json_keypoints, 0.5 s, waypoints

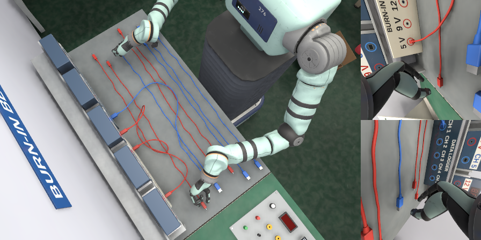R 471 -325 57, 15 -72 -67, 96 27 -7, 13, tips 13 21 104, 13 57 105, 6 37 62. L 554 399 55, 15 74 -66, -97 24 5, 12, tips 13 -23 105, 13 -57 105, 6 -37 62. Base. Camera 607 311 1094, -16 -20 -97, -81 58 1
{"right": {"points": [452.2, -238.0, 137.5, 454.6, -329.2, 57.7, 486.5, -320.2, 55.3], "thumb": [12.6, 21.1, 104.4], "index": [13.1, 57.1, 105.0], "middle": [5.5, 36.7, 62.2]}, "left": {"points": [536.8, 311.0, 134.3, 539.0, 403.1, 55.8, 569.7, 395.5, 54.1], "thumb": [12.6, -22.6, 104.8], "index": [12.7, -56.8, 105.5], "middle": [5.6, -36.7, 62.2]}, "base": [0.0, 0.0, 0.000]}

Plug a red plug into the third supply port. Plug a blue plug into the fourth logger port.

{"right": {"points": [457.1, -235.5, 94.7, 450.2, -331.1, 20.6, 483.5, -327.5, 20.4], "thumb": [12.5, 21.2, 104.3], "index": [13.1, 57.0, 104.9], "middle": [5.5, 36.9, 61.7]}, "left": {"points": [543.8, 312.3, 94.3, 540.6, 408.4, 20.8, 571.8, 404.3, 20.9], "thumb": [12.7, -22.0, 104.2], "index": [12.9, -57.2, 105.7], "middle": [5.5, -36.8, 62.4]}}
